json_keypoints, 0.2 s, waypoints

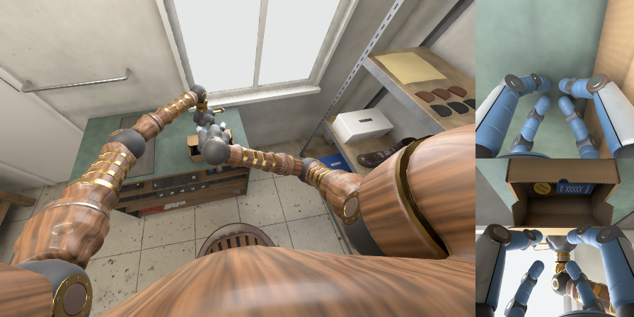R 577 -5 233, 73 0 -68, 48 71 52, 60, tips 0 -40 179, 40 0 179, 0 40 178, -39 0 179. L 802 23 21, 0 0 -100, -69 -72 0, 25, tips 0 23 178, 23 0 179, 0 -22 179, -22 0 178. Base. Camera 102 -15 841, 48 -11 -87, -22 -98 0
{"right": {"points": [488.6, -5.6, 314.3, 557.6, -33.7, 212.0, 595.7, 23.1, 253.5], "thumb": [0.0, -39.5, 179.1], "index": [39.7, 0.2, 178.9], "middle": [0.2, 40.1, 178.4], "ring": [-39.4, -0.2, 178.5]}, "left": {"points": [802.1, 23.9, 140.7, 786.0, 7.1, 20.8, 817.5, 39.8, 20.6], "thumb": [0.0, 22.7, 178.5], "index": [23.1, 0.1, 178.8], "middle": [0.4, -22.3, 178.7], "ring": [-22.5, -0.2, 178.5]}, "base": [0.0, 0.0, 0.000]}

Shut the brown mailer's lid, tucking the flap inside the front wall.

{"right": {"points": [527.0, -3.7, 328.0, 573.9, -31.5, 214.0, 619.4, 24.9, 246.7], "thumb": [0.0, -39.6, 179.1], "index": [39.0, 0.0, 178.7], "middle": [0.2, 40.9, 178.6], "ring": [-39.4, -0.1, 178.6]}, "left": {"points": [802.9, 23.2, 140.3, 786.4, 6.6, 20.2, 819.2, 40.3, 20.3], "index": [23.1, 0.6, 178.6], "middle": [0.4, -22.7, 178.1], "ring": [-22.6, -0.2, 178.5]}, "base": [0.8, 0.5, 0.000]}
